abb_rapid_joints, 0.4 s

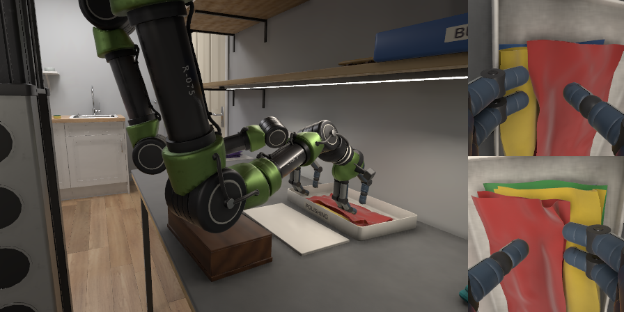R joints -18 8 98 -23 -49 -155, 638 -97 869, 36 -2 -93, -93 3 -36, 28, tips 0 -23 145, 12 22 147, -12 22 147. L joints -18 8 98 -19 -47 -159, 633 83 865, 36 -1 -93, 93 -3 36, 28, tips 0 23 146, 12 -23 147, -12 -22 146. Torso joints 617. Base. Camera 8 -611 1147, 44 87 -20, 89 -45 1
T_ROB_R: MoveAbsJ [-17.6,8.2,98.1,-23.1,-49.2,-154.9], vmax, fine, tool0;
T_ROB_R: g_MoveTo 28.2;
T_ROB_R: Set_thumb [0.0,-23.1,145.1];
T_ROB_R: Set_index [11.5,22.1,146.7];
T_ROB_R: Set_middle [-11.5,22.2,146.5];
T_ROB_L: MoveAbsJ [-18.0,7.6,98.2,-19.1,-47.4,-158.7], vmax, fine, tool0;
T_ROB_L: g_MoveTo 28.3;
T_ROB_L: Set_thumb [0.0,23.4,145.8];
T_ROB_L: Set_index [11.5,-22.5,146.9];
T_ROB_L: Set_middle [-11.5,-21.6,146.4];
Set_torso [617.2];
Set_base [0.0,0.0,0.0];

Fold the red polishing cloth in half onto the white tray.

T_ROB_R: MoveAbsJ [-17.2,10.5,101.3,-18.1,-60.5,-159.4], vmax, fine, tool0;
T_ROB_R: g_MoveTo 46.8;
T_ROB_R: Set_thumb [0.0,-36.0,145.1];
T_ROB_R: Set_index [11.5,35.0,146.7];
T_ROB_R: Set_middle [-11.5,35.2,146.5];
T_ROB_L: MoveAbsJ [-17.9,9.5,101.9,-15.1,-59.0,-162.7], vmax, fine, tool0;
T_ROB_L: g_MoveTo 45.2;
T_ROB_L: Set_thumb [0.0,35.3,145.8];
T_ROB_L: Set_index [11.5,-34.5,146.9];
T_ROB_L: Set_middle [-11.5,-34.6,146.4];
